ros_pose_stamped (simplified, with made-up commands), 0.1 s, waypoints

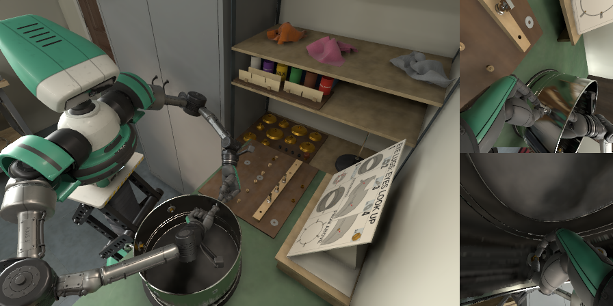R 455 -36 116, 18 98 -1, -46 8 -89, 2, tips 18 34 106, 19 57 109, 6 44 64, -10 41 57, -21 40 52. L 468 6 113, -20 -98 0, -54 11 83, 0, tips 16 -38 124, 16 -53 125, 7 -45 63, -10 -43 56, -22 -42 51. Base. Camera 656 -499 833, -22 70 -68, 95 30 0
right_pose: {position: {x: 0.4549, y: -0.0355, z: 0.1160}, orientation: {x: -0.670, y: 0.232, z: 0.105, w: 0.697}}
right_gripper: {position: 0.0017}
right_thumb: {thumb_x: 0.0180, thumb_y: 0.0341, thumb_z: 0.1059}
right_index: {index_x: 0.0187, index_y: 0.0574, index_z: 0.1089}
right_middle: {middle_x: 0.0061, middle_y: 0.0442, middle_z: 0.0636}
right_ring: {ring_x: -0.0100, ring_y: 0.0413, ring_z: 0.0569}
right_little: {little_x: -0.0214, little_y: 0.0404, little_z: 0.0517}
left_pose: {position: {x: 0.4675, y: 0.0059, z: 0.1134}, orientation: {x: 0.652, y: -0.273, z: 0.136, w: 0.694}}
left_gripper: {position: 0.0000}
left_thumb: {thumb_x: 0.0159, thumb_y: -0.0382, thumb_z: 0.1242}
left_index: {index_x: 0.0164, index_y: -0.0527, index_z: 0.1254}
left_middle: {middle_x: 0.0067, middle_y: -0.0453, middle_z: 0.0629}
left_ring: {ring_x: -0.0103, ring_y: -0.0427, ring_z: 0.0563}
left_little: {little_x: -0.0222, little_y: -0.0420, little_z: 0.0508}
base: {forward: 0.0000, left: 0.0000, turn_left: 0.000}

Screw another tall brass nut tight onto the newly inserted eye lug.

right_pose: {position: {x: 0.4567, y: -0.0354, z: 0.1164}, orientation: {x: -0.630, y: 0.325, z: 0.205, w: 0.675}}
right_gripper: {position: 0.0009}
right_thumb: {thumb_x: 0.0189, thumb_y: 0.0406, thumb_z: 0.1035}
right_index: {index_x: 0.0202, index_y: 0.0495, index_z: 0.1039}
right_middle: {middle_x: 0.0061, middle_y: 0.0446, middle_z: 0.0629}
right_ring: {ring_x: -0.0102, ring_y: 0.0434, ring_z: 0.0558}
right_little: {little_x: -0.0215, little_y: 0.0416, little_z: 0.0506}
left_pose: {position: {x: 0.4677, y: 0.0040, z: 0.1147}, orientation: {x: 0.555, y: -0.432, z: 0.318, w: 0.636}}
left_thumb: {thumb_x: 0.0161, thumb_y: -0.0519, thumb_z: 0.1193}
left_index: {index_x: 0.0185, index_y: -0.0397, index_z: 0.1201}
left_middle: {middle_x: 0.0066, middle_y: -0.0450, middle_z: 0.0642}
left_ring: {ring_x: -0.0104, ring_y: -0.0428, ring_z: 0.0560}
left_little: {little_x: -0.0214, little_y: -0.0411, little_z: 0.0515}
base: {forward: -0.0001, left: 0.0000, turn_left: 0.000}
